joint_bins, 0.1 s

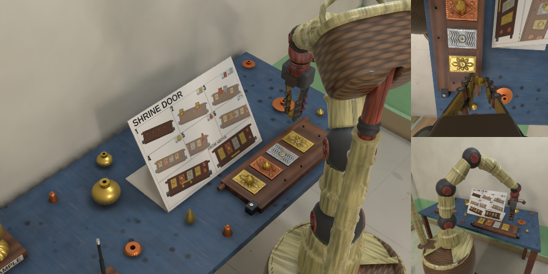R joints 54 7 29 91 1 52 -138, 354 -445 102, 1 0 -100, 99 -13 1, 24. Torso joints 92. Base. Camera -198 1003 1422, 38 -62 -69, -85 -52 1

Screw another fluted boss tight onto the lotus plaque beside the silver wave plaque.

129 122 130 136 129 124 108 27 128 128 128 128
